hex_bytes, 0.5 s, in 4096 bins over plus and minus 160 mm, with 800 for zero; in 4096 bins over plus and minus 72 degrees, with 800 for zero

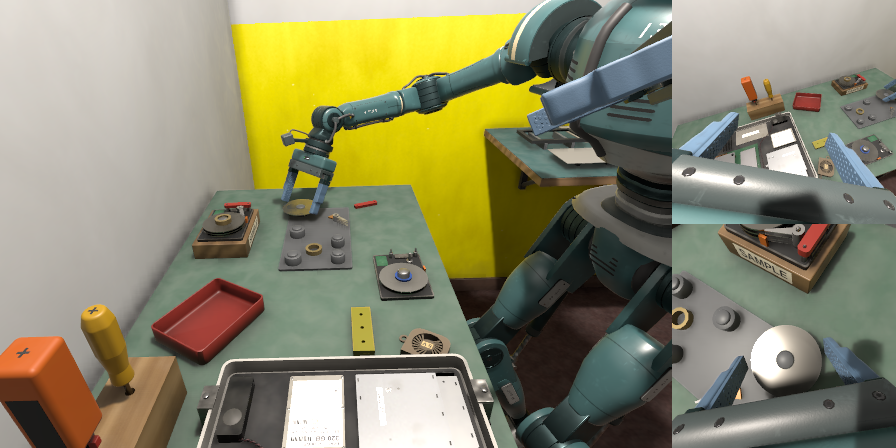R -102 425 873, -35 87 -35, -71 0 71, 96. L 162 80 306, -87 46 18, 35 33 87, 110. Base. Camera 461, -2 49 87, 100 3 0

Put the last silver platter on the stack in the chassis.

7FB8008037FC8067FC54E800800800800800800000800800800
